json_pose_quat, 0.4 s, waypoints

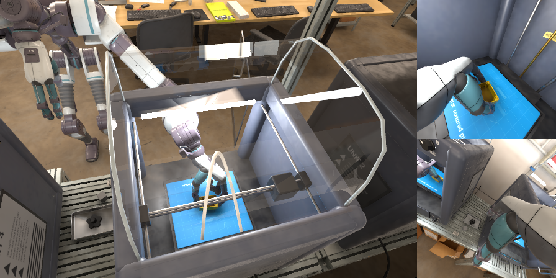R 651 111 435, 0 0 -100, 100 0 0, 119, tips 21 -14 152, 30 130 154, 6 130 155. L 993 540 185, 59 -26 -76, -33 -94 7, 41, tips 21 -17 153, 22 -100 155, 9 -56 79. Camera 1311 373 1023, -56 23 -80, 26 96 9
{"right": {"position": [0.651, 0.111, 0.435], "rotation": [0.000, 0.707, 0.707, 0.000], "gripper": 0.119, "thumb": [0.021, -0.014, 0.152], "index": [0.030, 0.130, 0.154], "middle": [0.006, 0.130, 0.155]}, "left": {"position": [0.993, 0.540, 0.185], "rotation": [0.090, 0.928, -0.144, 0.332], "gripper": 0.041, "thumb": [0.021, -0.017, 0.153], "index": [0.022, -0.100, 0.155], "middle": [0.009, -0.056, 0.079]}}

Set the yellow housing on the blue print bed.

{"right": {"position": [0.651, 0.112, 0.435]}, "left": {"position": [0.992, 0.539, 0.184], "rotation": [0.092, 0.927, -0.145, 0.333], "gripper": 0.044, "thumb": [0.021, -0.015, 0.153], "index": [0.021, -0.103, 0.155], "middle": [0.009, -0.055, 0.079]}}
